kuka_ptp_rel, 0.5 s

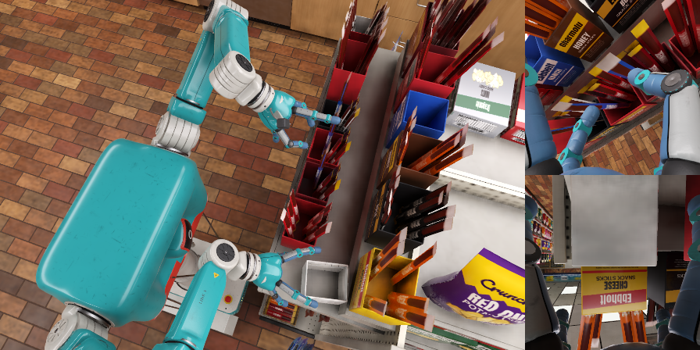R joints 130 36 -97 119 60 -70 66, 458 12 117, 85 17 -50, 21 77 61, 126, tips 0 -82 118, 82 0 118, 0 82 118, -82 0 118. L joints 146 93 -90 124 -79 86 -28, 373 291 287, 76 1 -65, 1 -100 0, 43, tips 0 28 123, 95 0 110, 0 -28 123, -95 0 110. Torso joints 668. Camera 413 -115 974, -13 37 -92, 95 32 -1

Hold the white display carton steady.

R: PTP_REL {A1 -5.42, A2 -3.54, A3 -2.78, A4 -2.74, A5 -7.14, A6 1.07, A7 2.26}
L: PTP_REL {A1 -6.52, A2 -1.69, A3 -2.28, A4 1.01, A5 -6.50, A6 -6.46, A7 1.94}
L: GRIP(43.7)
